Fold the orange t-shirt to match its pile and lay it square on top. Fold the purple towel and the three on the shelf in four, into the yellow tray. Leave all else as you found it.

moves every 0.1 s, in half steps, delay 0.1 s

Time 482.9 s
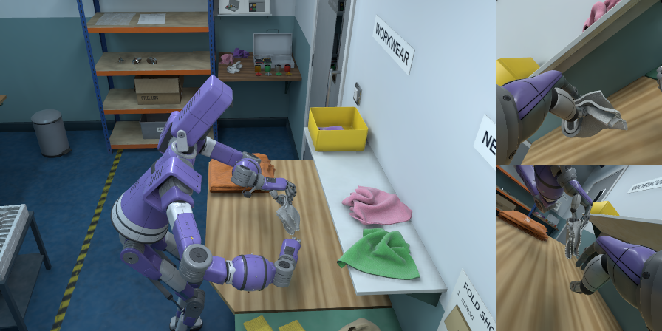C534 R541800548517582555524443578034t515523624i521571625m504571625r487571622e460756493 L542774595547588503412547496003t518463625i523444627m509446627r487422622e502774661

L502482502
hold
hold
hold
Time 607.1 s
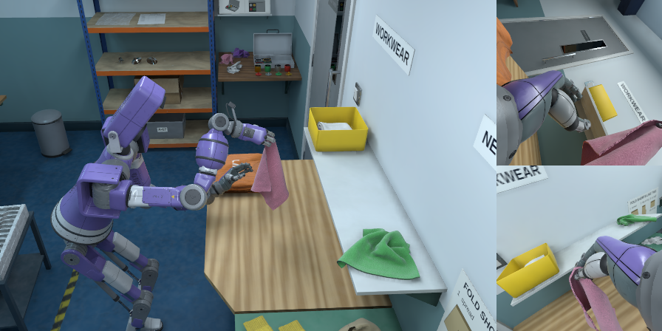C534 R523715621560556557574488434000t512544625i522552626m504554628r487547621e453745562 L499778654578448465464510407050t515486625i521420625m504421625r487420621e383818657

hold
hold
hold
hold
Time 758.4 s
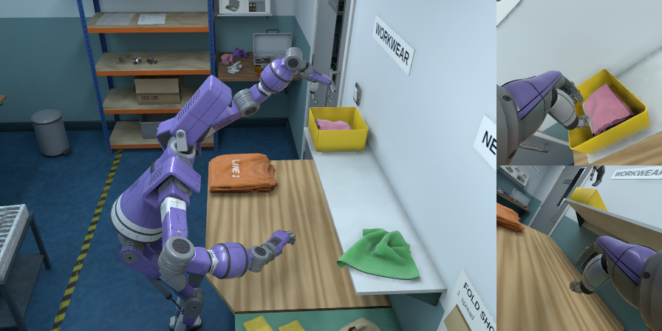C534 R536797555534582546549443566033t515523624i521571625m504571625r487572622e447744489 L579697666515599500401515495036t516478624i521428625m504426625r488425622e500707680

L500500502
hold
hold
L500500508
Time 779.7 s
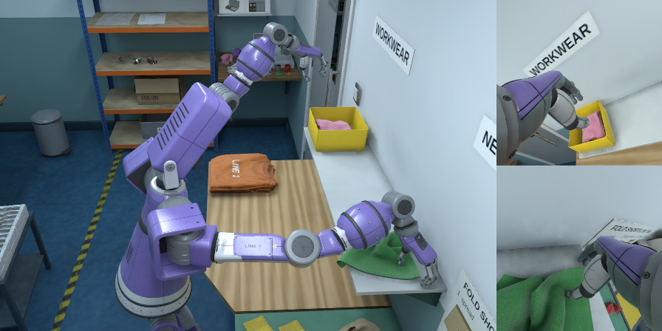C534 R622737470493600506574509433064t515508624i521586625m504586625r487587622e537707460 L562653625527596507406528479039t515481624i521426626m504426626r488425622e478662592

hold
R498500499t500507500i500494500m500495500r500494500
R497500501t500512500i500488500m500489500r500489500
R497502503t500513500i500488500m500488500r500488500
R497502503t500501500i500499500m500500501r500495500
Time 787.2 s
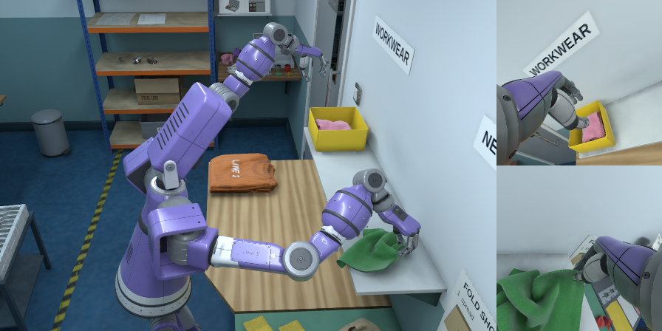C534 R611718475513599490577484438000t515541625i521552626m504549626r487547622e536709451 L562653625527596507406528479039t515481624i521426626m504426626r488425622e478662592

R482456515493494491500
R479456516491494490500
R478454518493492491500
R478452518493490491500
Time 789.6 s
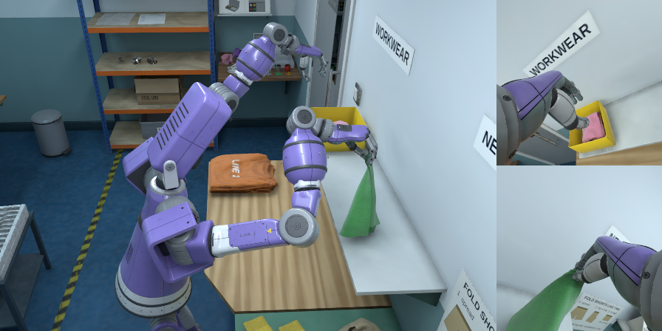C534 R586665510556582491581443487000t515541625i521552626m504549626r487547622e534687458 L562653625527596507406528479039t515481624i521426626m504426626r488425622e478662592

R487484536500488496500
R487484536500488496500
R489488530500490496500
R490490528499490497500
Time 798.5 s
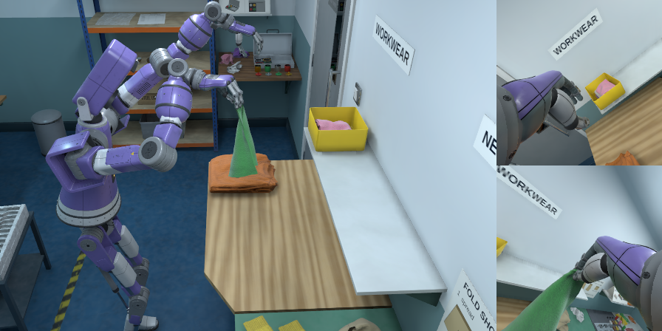C534 R493660582559579483576439477000t515542625i521552626m504549626r487547622e431684539 L504653685528596499404528507039t515481624i521426626m504426626r488425622e415662678

R512534501500500504500e533550516 L514538499500500504500e541560519
R514554501e549576523 L516558503e562596528
R510558501500500502500e549582523 L510560505500500502500e560604530
R502554500e537568510 L500554502e549596525
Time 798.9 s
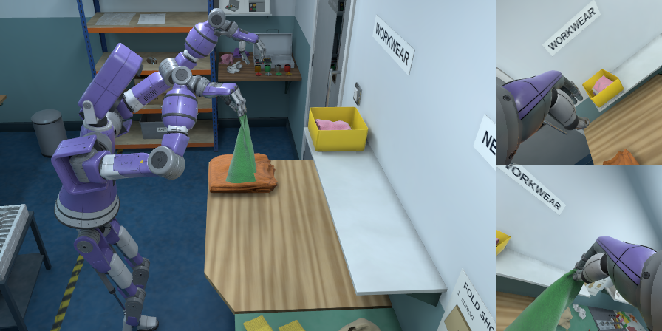C534 R496669582557580483577441477000t515542625i521552626m504549626r487547622e436694542 L508662685525597499404525507040t515481624i521426626m504426626r488425622e422674681

R494542500e524540494 L492542499e535574516
R492532498e509512479 L490532497e526556508
R494530500e504508476 L492528498e520546503
R496528500e501508480 L496526500e514540503
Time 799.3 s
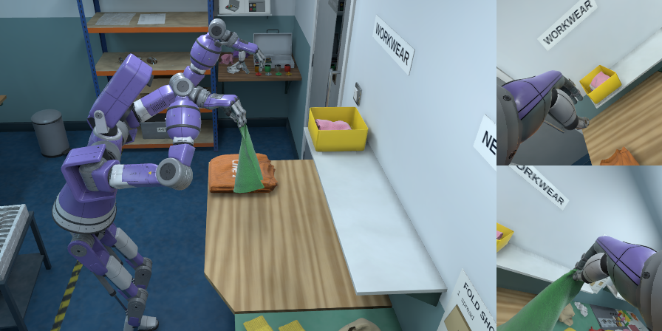C534 R496678582557580483577440477000t515542625i521552626m504549626r487547622e442704541 L507672685526597499404526508040t515481624i521426626m504426626r488425622e431691685

R496534502500500500500e503512480 L496532502e516544501
R496534500e501518484 L496534502500500500500e516546501
R496526500500500498500e501516488 L494526498500500498500e512538501
R494530498e499520488 L494528498e512542501
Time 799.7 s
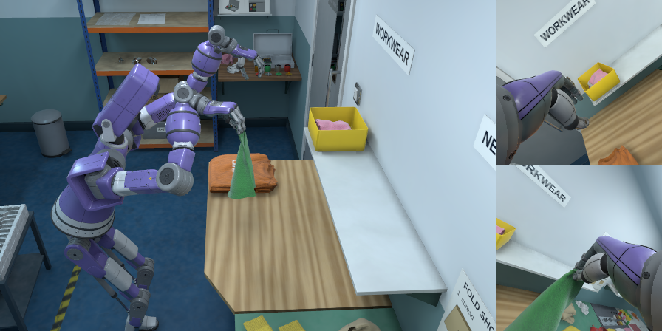C534 R495684582557580483577440477000t515542625i521552626m504549626r487547622e442707537 L506678685526597499404526507040t515481624i521426626m504426626r488425622e434701686

R494530498500500498500e499520490 L494530500e510538501
R494520500e498516494 L494520500500500498500e506528498
R494512500e498512500 L494512500e502518496
R494498500 L494498500e499502492
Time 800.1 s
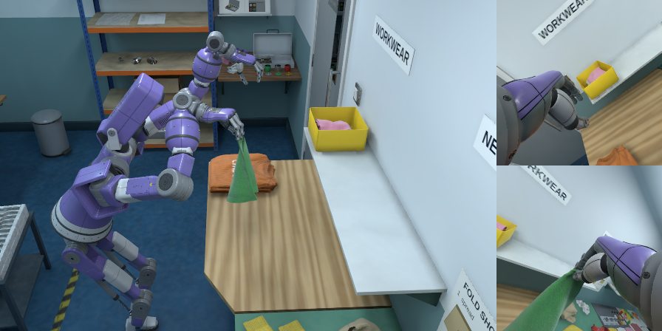C534 R494690582558579483576439477000t515542625i521552626m504549626r487547622e442711535 L505683685527596499404527507040t515481624i521426626m504426626r488425622e436708686

R498496500500500498500 Le496498500
hold
L504504500500500500500
hold
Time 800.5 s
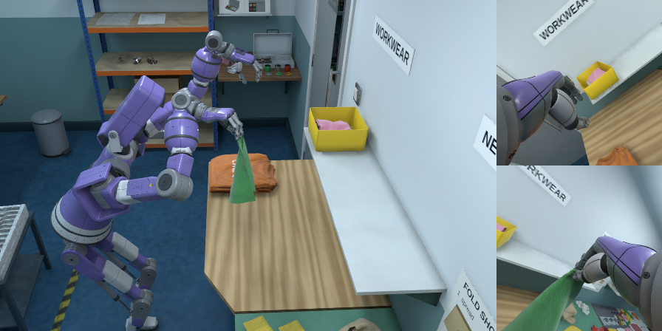C534 R493689582559579483575438477000t515542625i521552626m504549626r487547622e442711535 L504682685527596499404527507040t515481624i521426626m504426626r488425622e436708685

L500502500
hold
hold
hold
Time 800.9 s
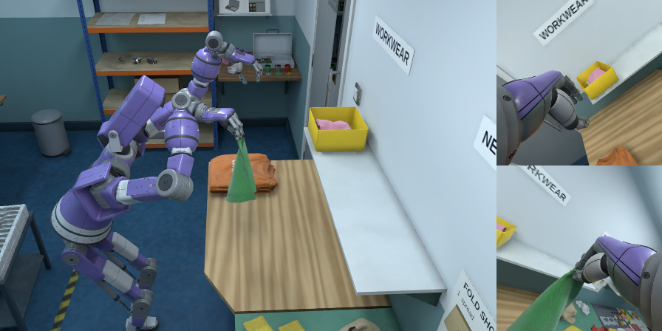C534 R493690582559579483576438477000t515542625i521552626m504549626r487547622e442712535 L504683685528596499404528507040t515481624i521426626m504426626r488425622e436708685

hold
hold
hold
hold
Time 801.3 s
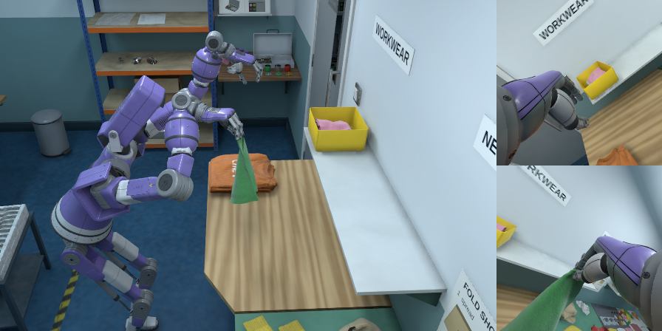C534 R494690582559579483576438477000t515542625i521552626m504549626r487547622e442712535 L504683685528596499404527507040t515481624i521426626m504426626r488425622e436708685

hold
hold
hold
hold
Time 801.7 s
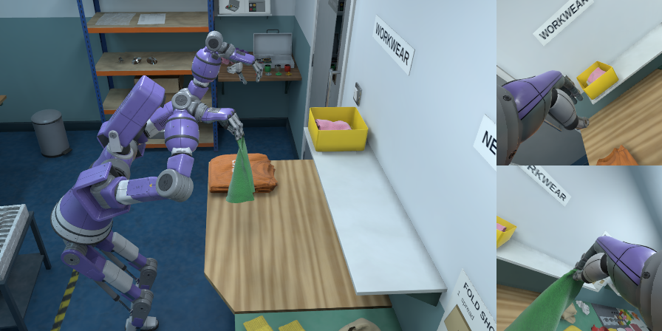C534 R494690582559579483576439477000t515542625i521552626m504549626r487547622e442712535 L505683685527596499404527507040t515481624i521426626m504426626r488425622e436709685

hold
hold
hold
hold
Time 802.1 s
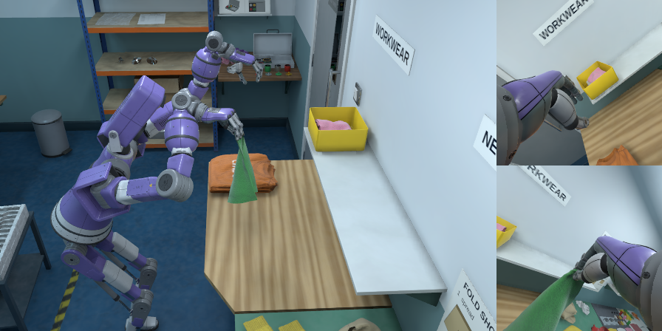C534 R494690582559579483576439477000t515542625i521552626m504549626r487547622e442712535 L505683685527596499404527507040t515481624i521426626m504426626r488425622e436709685

hold
hold
hold
hold
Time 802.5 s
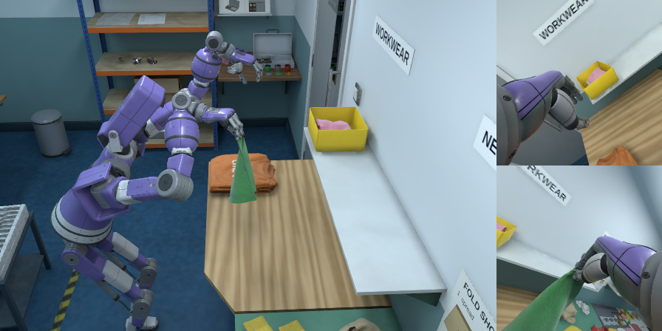C534 R494690582559579483576439477000t515542625i521552626m504549626r487547622e442712535 L505683685527596499404527507040t515481624i521426626m504426626r488425622e436709685

hold
hold
hold
hold
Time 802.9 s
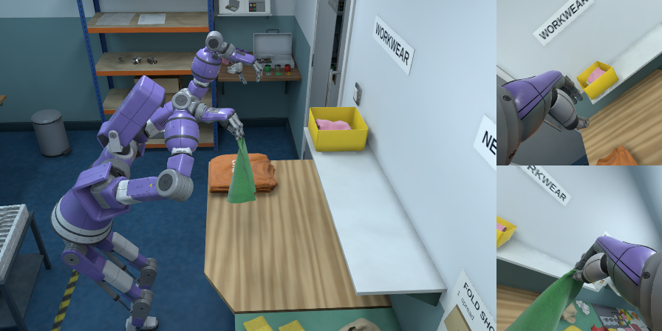C534 R494690582559579483576439477000t515542625i521552626m504549626r487547622e442712535 L505683685527596499404527507040t515481624i521426626m504426626r488425622e436709685

hold
hold
hold
hold
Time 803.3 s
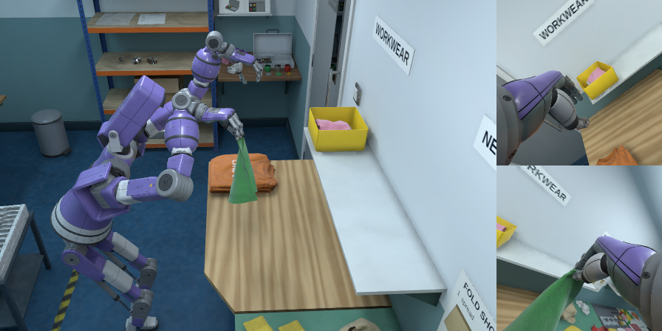C534 R494690582559579483576439477000t515542625i521552626m504549626r487547622e442712535 L505683685527596499404527507040t515481624i521426626m504426626r488425622e436709685

hold
hold
hold
hold
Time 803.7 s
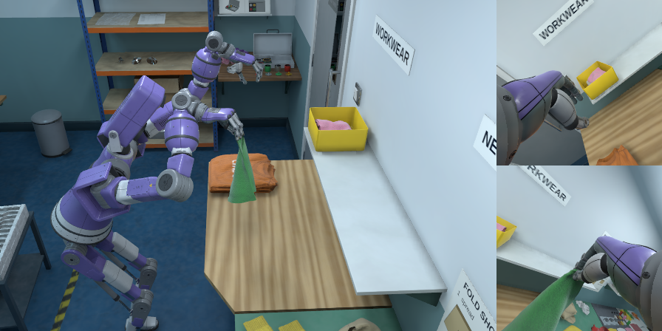C534 R494690582559579483576439477000t515542625i521552626m504549626r487547622e442712535 L505683685527596499404527507040t515481624i521426626m504426626r488425622e436709685

hold
R502500500500498500500 L502504500496500500500t500502500i500498500m500498500r500498500
R504502500500496500500e493494490 L504510498492500498500t500505500i500494500m500495500r500495500
R508502501500494500500e489490485 L504514498490498497500
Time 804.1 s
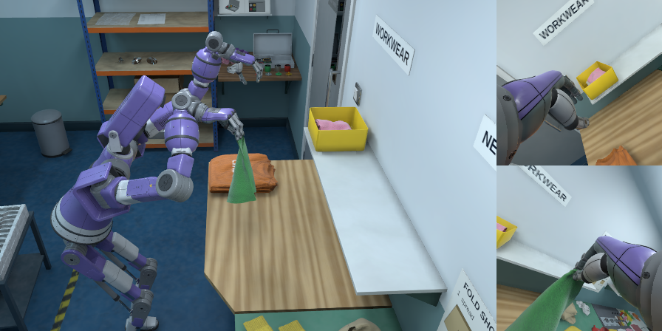C534 R494690582559579483576439478000t515542625i521552626m504549626r487547622e442712535 L505683685528596498404528507042t515482624i521425626m504425626r488424622e436709686

R508502501500492500500e491496485 L504514498490498497500
R508504501500492500500e497504490 L504514496488498499500
R508504502500492500500e499506492 L504516496488500499500
R510502503502490500500 L504516496486500497500
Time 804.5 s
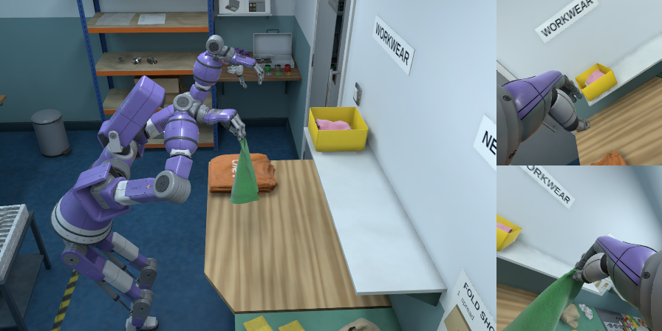C534 R495690582560579486577439482000t515542625i521552626m504549626r487547622e440711532 L506686684529595490405530503050t514485624i521421626m504421626r488420622e438714686

R512504503502490502500 L504520496486498497500
R512504503500490500500 L504522496484498497500
R512504503500488500500 L504524494484498497500
R512504503500488500500 L504526494482498497500
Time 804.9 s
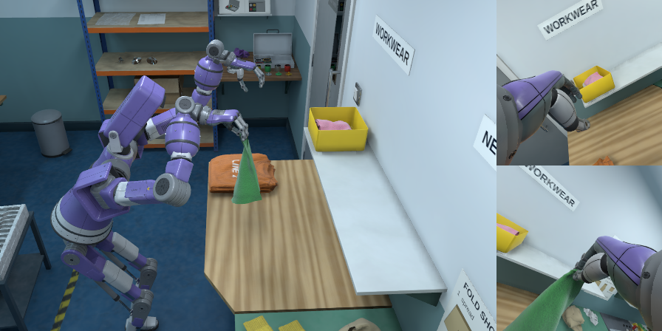C534 R498691583560579491578439488000t515542625i521552626m504549626r487547622e440713531 L507690682532593481405532499050t514485624i521421626m504421626r488420622e440720687

R512504501500488500500 L504524494482498497500
R512506503500486500500 L504528494480498497500
R514506503500486500500 L504528494480498497500
R514506505500486500500 L504530492480498497500
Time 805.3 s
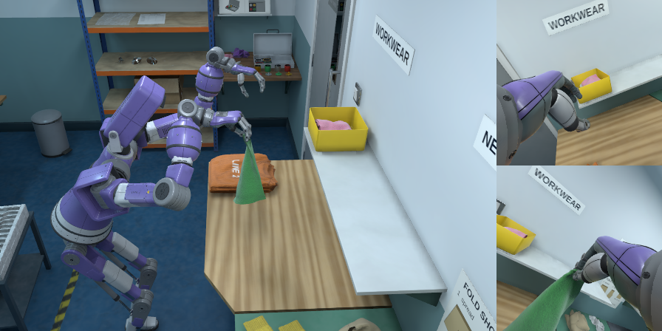C534 R500692584561579497579439495000t515542625i521552626m504549626r487547622e440716529 L508696681535589469406534493050t514485624i521421626m504421626r488420622e441728688

R514508505500486500500 L502532492478498497500
R514508505500484500500 L502534492478498495500
R514506505500484500500 L502534492478496495500
R514506505500484500500 L502536492478496497500
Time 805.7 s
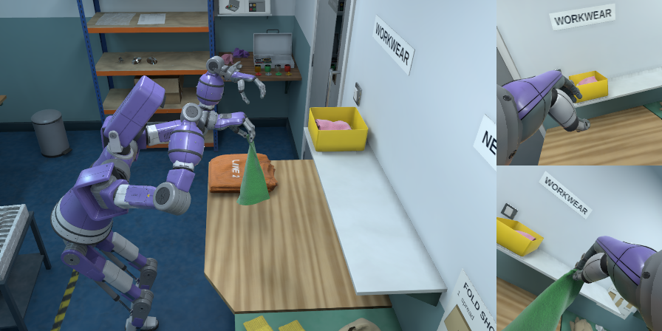C534 R503694585560580503579439504000t515542625i521552626m504549626r487547622e440719527 L508702679538582457408536486050t514485624i521421626m504421626r488420622e443739687

R514508505502484500500 L501538492476498496500
R514508505502482502500 L501540490474498496500
R514510507500482502500 L501542488474498494500e492564496
R514510507498482502500 L499542488474498494500e486566497
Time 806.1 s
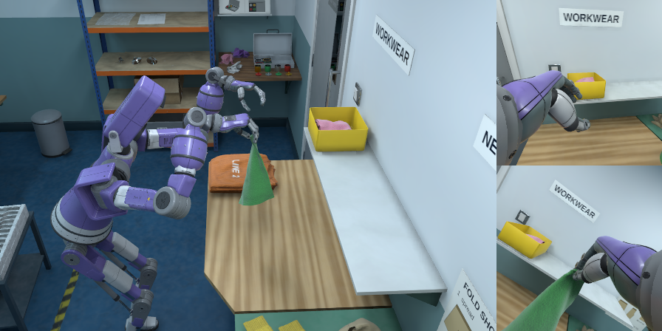C534 R506695586559580510579440513000t515542625i521552626m504549626r487547622e440722525 L509709676542572444409535478050t514485624i521421626m504421626r488420622e443751684

R513512509498482502500e504518500 L497544490474498494500e482568499
R513510509500482502500 L497544490474496496500e478568499
R515514511500482502500 L497550488474496496500e474572502
R513508511500482500500 L495548488472498494500e470572500
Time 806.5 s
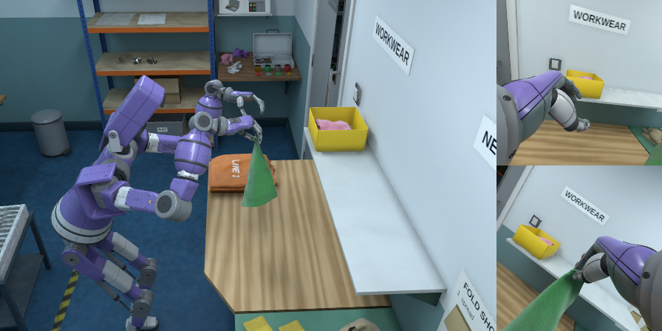C534 R509698589556581517578442523000t515542625i521552626m504549626r487547622e441725525 L508718674546559433411534469050t514485624i521421626m504421626r488420622e439765684

R511512511500482502500 L493548488472498494500e469572490
R511510511500482502500 L493546488474498494500e467566488
R513512511500482502500 L493550486474498494500e461568490
R511510511500482502500 L495548486474498494500e456564495
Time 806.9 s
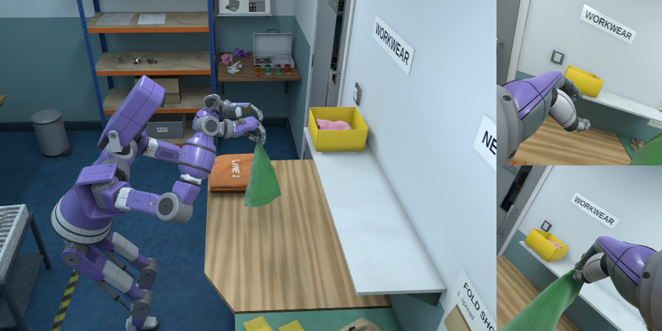C534 R511700591552582524575443533000t515542625i521552626m504549626r487547622e442727525 L507727671549543424413531461050t514485624i521421626m504421626r488420622e433780683

R511510511500482502500 L495546488474498496500e454560495
R511508511498482502500 L493546486474498496500e452556493
R511508511498482500500 L493544486474496494500e450554491
R509508509500482500500 L493542484474496494500e450550493
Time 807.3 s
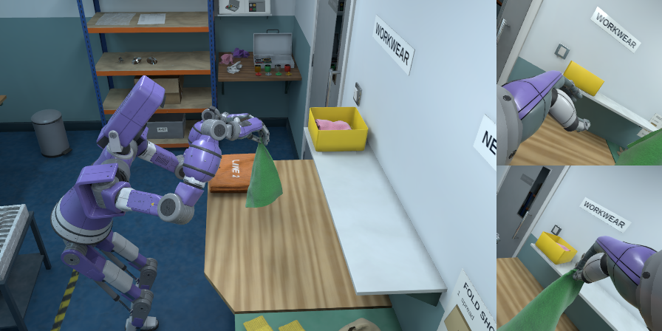C534 R514702594548583529571444543000t515542625i521552626m504549626r487547622e443729527 L506736667552527419415526454050t514485624i521421626m504421626r488420622e423793681

R509508509500484502500 L493540484476498495500e450544493
R509508511498484502500 L493540486476498495500e450538493
R509506511498484502500 L493540486476498496500e450536493
R509508511500484502500 L493538486478498497500e452534493
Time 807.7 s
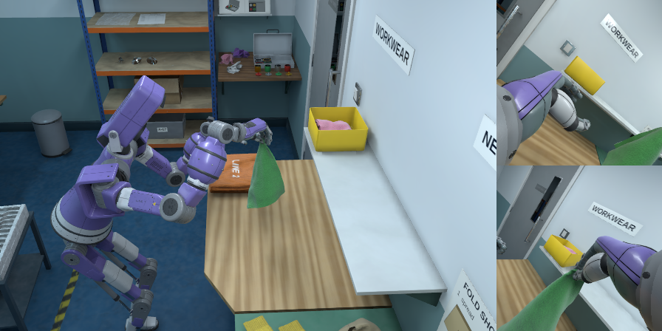C534 R516704596543584534566445552000t515542625i521552626m504549626r487547622e444730528 L504744664555510417417520448050t514485624i521421626m504421626r488420622e413802680

R507506510500484502500 L493534486478498495500e454528493
R507506508498486502500 L491534485478498495500e454526495
R507504508498486500500 L491534485480498497500e456522497
R507504510498486500500 L493532486482498497500e460520497
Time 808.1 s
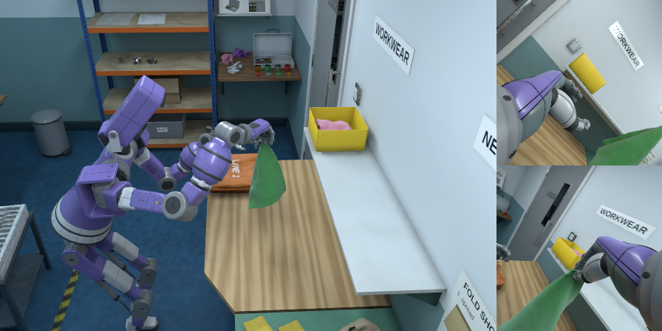C534 R517705598538585537560447559000t515542625i521552626m504549626r487547622e445730531 L503751661556495417418515444050t515485624i521421626m504421626r488420622e403809678

R505504508498488502500 L493528486482498497500e464516498
R505506508498488502500 L493528486482498497500e466516494
R505504508500488500500 L493526486482498497500e469514490
R505504508500488500500 L495526486484498497500e471512488
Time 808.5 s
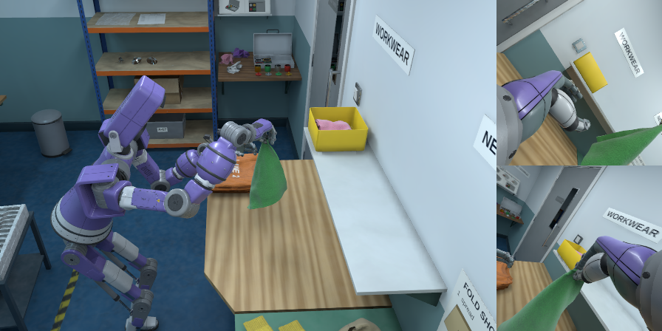C534 R518706600534585540555448565000t515542625i521552626m504549626r487547622e447730535 L501756658557484420420509441050t514485624i521421626m504421626r488420622e395812678

R505504508498488502500 L495526488484498497500e473510488
R506504506498490502500 L493522490486498497500e476508493
R504502506498492502500 L493520490486498497500e478508493
R504502506498492500500 L493518490488498497500e482506495
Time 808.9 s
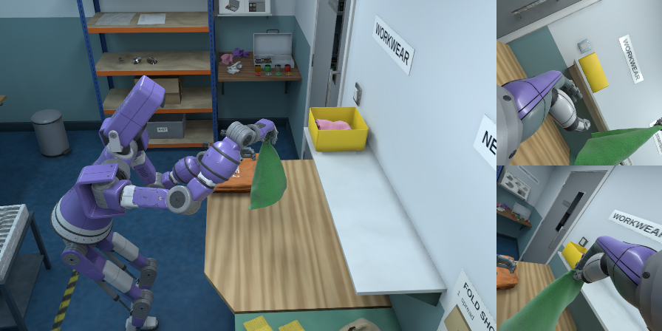C534 R519707602530586541550449570000t515542625i521552626m504549626r487547622e448729538 L500761656558474423421504439050t514485624i521421626m504421626r488420622e390814675

R504502506500492500500 L495516492490500497500
R504502504500492500500 L497516492490500497500
R502502504500494500500 L497512492492500498500
L498508494494500500500
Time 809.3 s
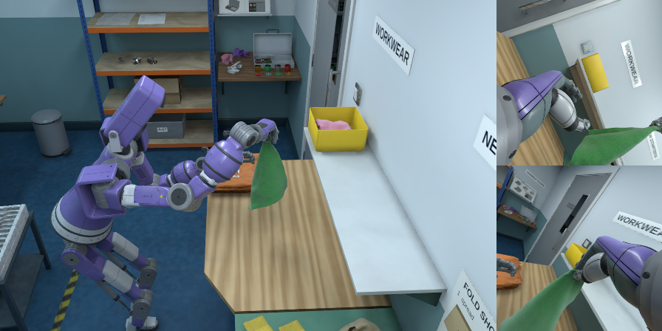C534 R520707603527586542546450573000t515542625i521552626m504549626r487547622e448728540 L499764654558467425421501439050t514485624i521421626m504421626r488420622e386816675

R500500500
hold
hold
hold
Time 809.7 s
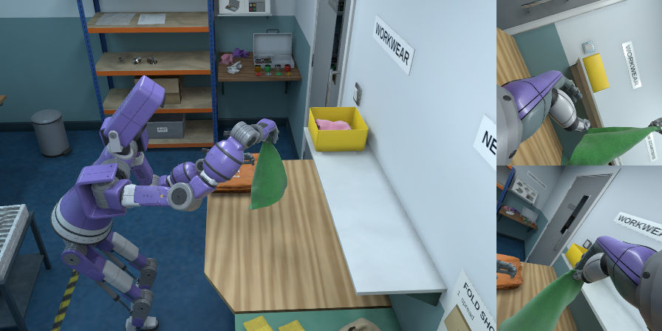C534 R520707603527586543546449573000t515542625i521552626m504549626r487547622e449728541 L499765654558466426421500439050t514485624i521421626m504421626r488420622e386816673

R500500500
hold
hold
L500498500
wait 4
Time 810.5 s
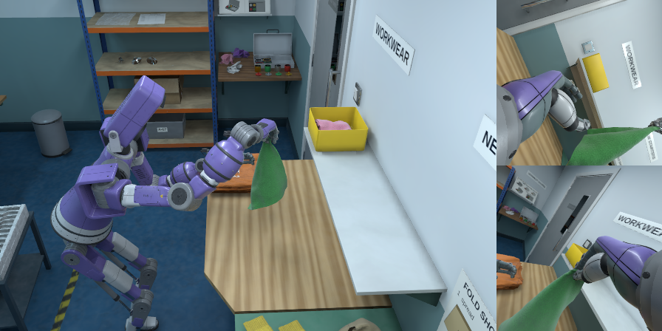C534 R520707603527586543546449573000t515542625i521552626m504549626r487547622e449728541 L499764654558466426421500439050t514485624i521421626m504421626r488420622e386816673

hold
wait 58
R498500500500496500500 L504500498500502500500
R496500500500492500500 L506500498500504500500
R492500498500490500500 L508500499500504500500
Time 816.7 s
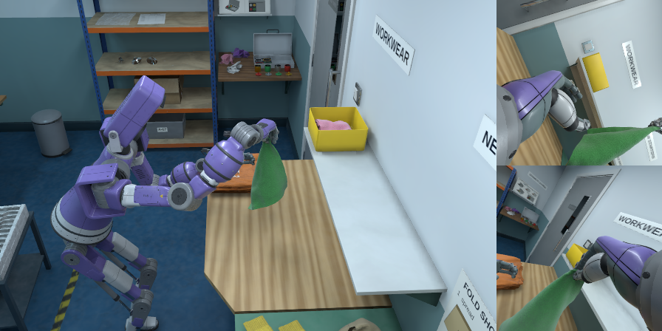C534 R520707603526586543545449574000t515542625i521552626m504549626r487547622e449728541 L499764654557466425421500439050t514485624i521421626m504421626r488420622e386816674

R490500499500490500500 L508500497500506500500
R488500497500488500500 L508500495500508500500
R488500497500486500500 L510500497500510500500
R488500497502486500500 L512500497500510500500
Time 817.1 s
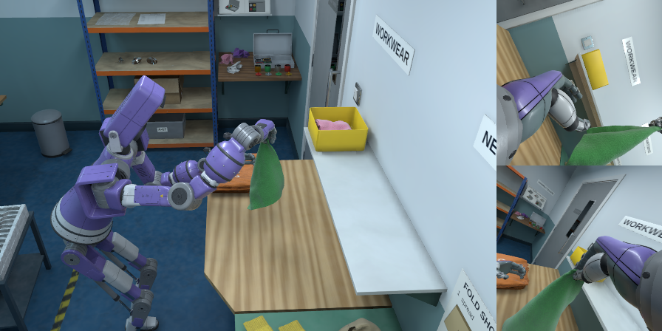C534 R517708602523586545539449577000t515542625i521552626m504549626r487547622e449728542 L501764653553466423418500443050t514485624i521421626m504421626r488420622e388814679

R486500499502484500500 L512500497500510500500
R486500499500482500500 L512500493500510500500
R484500497500482500500 L514498493500510498500
R484498497502482500500 L514498493500512498500
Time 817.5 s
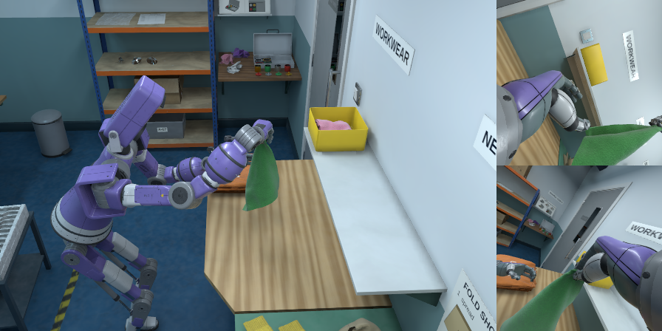C534 R514707602517586548530449581000t515543625i521552626m504549626r487547622e449727543 L503764651547465419414500449050t514485624i521421626m504421626r488420622e391810688

R484500497502482500500 L514500493500512500500
R484500497500482500500 L517498489500514500500
R484500497500482500500 L516502495502512502500
R484500497502482500500 L516504507502508502500
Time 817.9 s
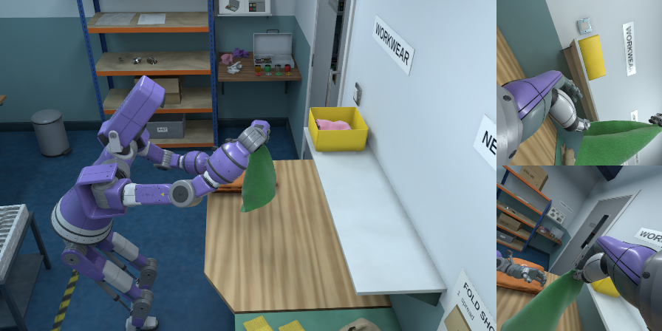C534 R511707601511585551519448583000t515543625i521552626m504548626r487547622e449726544 L506764649539465415409501458050t514485624i521421626m504421626r488420622e398798705

R484500499502482500500 L512504501500510502500
R486500497500484500500 L512500497500510500500
R488500497500486500500 L510500497502510500500
R490500497500488500500 L510500497502508500500
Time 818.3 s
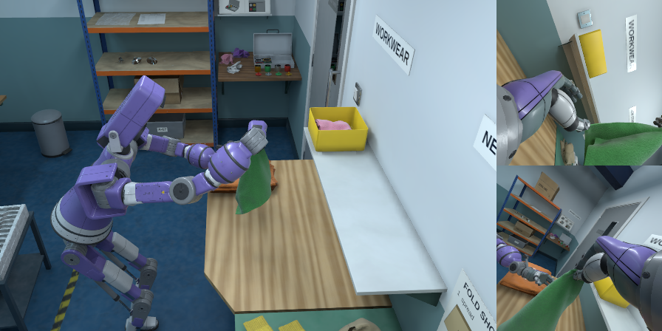C534 R508707601505585552509447584000t515543625i521552626m504548626r487547622e449724546 L509764649534465413407500464050t514485624i521421626m504421626r488420622e404784715

R490500497500488500500 L510500497500506500500
R490500499500490500500 L508500497500506500500
R492500499500492500500 L506500498
R496500500 L502500500502504500500
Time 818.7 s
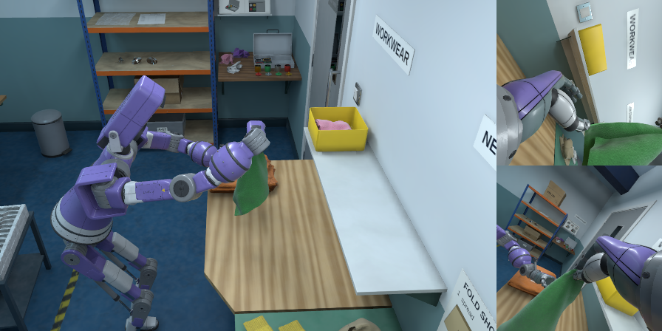C534 R505707601501585553503447585000t515543625i521552626m504548626r487547622e450723548 L510764648530465411405500468050t514485624i521421626m504421626r488420622e408779717

hold
L500500500500500500500
hold
hold
